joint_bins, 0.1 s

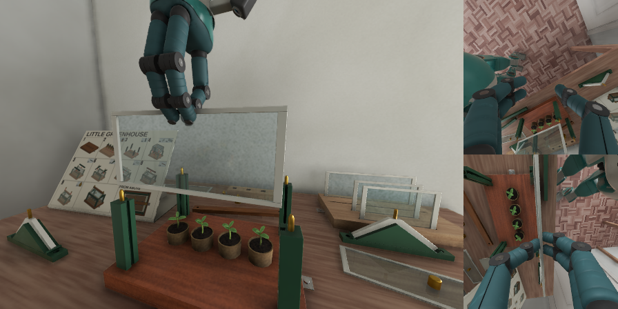R joints 115 52 -78 100 118 -89 -68, 399 -54 272, -6 7 -100, -78 62 10, 0, tips 0 -7 143, 12 7 145, -12 8 145. L joints 115 89 -73 123 -57 100 77, 315 255 312, 0 0 -100, 97 26 0, 45, tips 0 32 146, 12 -31 147, -12 -31 147. Torso joints 482. Base. Head -22 8. Camera 194 -35 248, 92 -37 -14, -37 -93 0

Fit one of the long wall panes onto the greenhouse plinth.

128 126 126 127 128 126 130 0 128 128 128 128 128 128 128 128 128 128 128 128 128 128 128 128 92 128 128 128 128 128 128 128 128 128 128 128 128 128 128 128
